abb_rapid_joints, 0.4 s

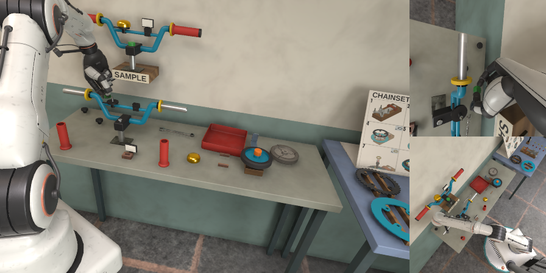R joints -46 42 63 -35 75 -50, 591 437 938, 14 -60 -79, 32 78 -53, 9, tips 24 45 154, 25 87 156, 9 64 89, -14 61 80, -31 60 72. Torso joints 463. Base. Camera -28 -403 1377, 74 42 -52, 54 -83 10
MoveAbsJ [-45.6,41.7,63.1,-35.4,74.7,-49.7], vmax, fine, tool0;
g_MoveTo 9.1;
Set_thumb [24.1,45.1,154.2];
Set_index [25.2,87.0,156.0];
Set_middle [9.1,63.9,89.1];
Set_ring [-14.2,60.7,79.7];
Set_little [-31.0,59.6,72.4];
Set_torso [462.8];
Set_base [0.0,0.0,0.0];

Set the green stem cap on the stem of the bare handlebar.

MoveAbsJ [-42.1,36.6,66.3,-22.0,75.6,-73.2], vmax, fine, tool0;
g_MoveTo 0.0;
Set_thumb [24.6,52.0,151.7];
Set_index [26.4,80.2,153.0];
Set_middle [9.1,63.9,89.0];
Set_ring [-14.4,60.9,79.4];
Set_little [-30.3,59.7,72.3];
Set_base [0.0,0.2,0.0];
